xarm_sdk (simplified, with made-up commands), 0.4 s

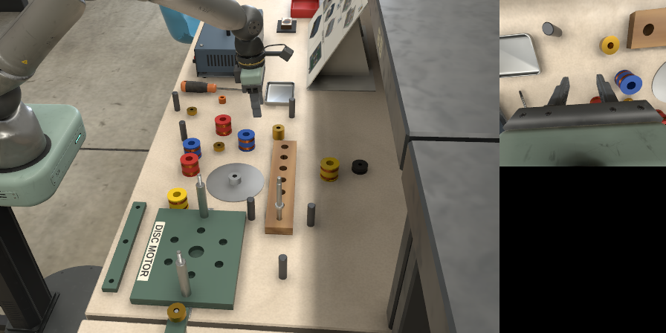R 609 177 58, 9 0 -100, 0 -100 0, 48. Camera 726 -932 782, -10 76 -64, 99 10 -4
arm.set_servo_cartesian([608.8, 176.9, 58.0, -180.0, -5.1, 0.1])
arm.set_gripper_position(371)

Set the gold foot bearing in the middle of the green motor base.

arm.set_servo_cartesian([645.2, 141.8, 62.8, -180.0, -5.1, 0.1])
